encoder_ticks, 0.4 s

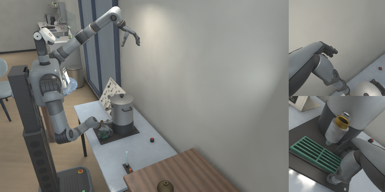R joints 3 30 -66 94 -23 -49 81, 389 -38 32, -1 9 -100, 99 10 0, 68, tips 17 5 124, 27 88 125, 6 90 125, -13 40 65. L joints 121 32 -67 40 -98 93 -146, 632 -24 779, 0 0 -100, -100 0 0, 96, tips 17 13 122, 29 -106 123, 6 -107 125, -18 -107 121. Torso joints 785. Base. Camera 174 -1391 1115, 34 82 -46, 93 -38 2
2082,2391,1294,3116,1787,1489,2967,68,17,5,124,27,88,125,6,90,125,-13,40,65,3430,2413,1289,2507,931,3107,392,96,17,13,122,29,-106,123,6,-107,125,-18,-107,121,785,0,0,2048

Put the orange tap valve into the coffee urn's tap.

2063,2436,1316,3243,1821,1413,2929,44,17,18,124,26,75,125,6,77,125,-13,40,67,3430,2413,1289,2508,931,3107,392,96,17,13,122,29,-106,123,6,-107,125,-18,-107,121,785,0,0,2048
